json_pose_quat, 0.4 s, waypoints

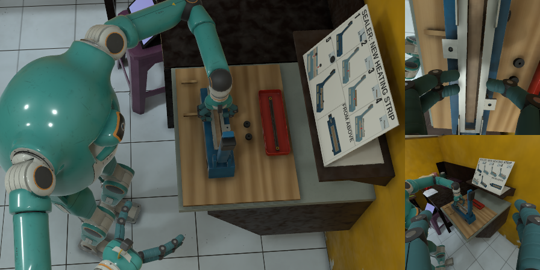R 412 -277 547, 24 93 -30, 97 -26 -4, 126, tips 0 -75 146, 12 74 147, -12 74 147. L 397 281 104, -1 -1 -100, 90 43 -1, 37, tips 0 28 130, 12 -26 131, -12 -26 131. Base. Camera 634 -633 1816, -14 43 -89, 94 34 2
{"right": {"position": [0.412, -0.277, 0.547], "rotation": [0.373, -0.645, -0.481, -0.462], "gripper": 0.126, "thumb": [0.000, -0.075, 0.146], "index": [0.012, 0.074, 0.147], "middle": [-0.012, 0.074, 0.147]}, "left": {"position": [0.397, 0.281, 0.104], "rotation": [0.001, -0.534, -0.846, 0.005], "gripper": 0.037, "thumb": [0.000, 0.028, 0.130], "index": [0.012, -0.026, 0.131], "middle": [-0.012, -0.026, 0.131]}, "base": [0.000, 0.000, 0.000]}

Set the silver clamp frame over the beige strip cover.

{"left": {"position": [0.397, 0.280, 0.101], "rotation": [0.001, -0.534, -0.846, 0.006], "gripper": 0.022, "thumb": [0.000, 0.018, 0.126], "index": [0.012, -0.018, 0.128], "middle": [-0.012, -0.018, 0.128]}}
